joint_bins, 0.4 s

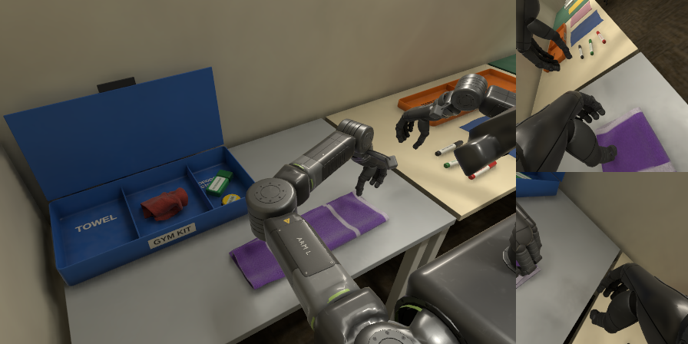R joints 91 73 -71 104 77 -67 22, 535 -368 162, 0 0 -100, 99 17 0, 30, tips 15 24 124, 21 69 125, 4 70 125, -12 70 121, -27 72 109. L joints 95 -2 -86 72 89 -61 -8, 487 -181 98, -1 9 -100, -16 98 9, 56, tips 15 -12 124, 21 -82 125, 4 -82 125, -13 -82 121, -28 -85 109. Torso joints 187. Base. Camera -29 429 777, 69 -35 -64, -47 -88 -3

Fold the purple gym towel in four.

128 128 128 128 128 128 128 80 128 128 128 128 128 128 128 128 128 128 128 128 128 128 128 118 114 122 107 133 134 104 148 128 128 128 128 128 128 128 128 128 128 128 128 128 128 128 128 128 128 128
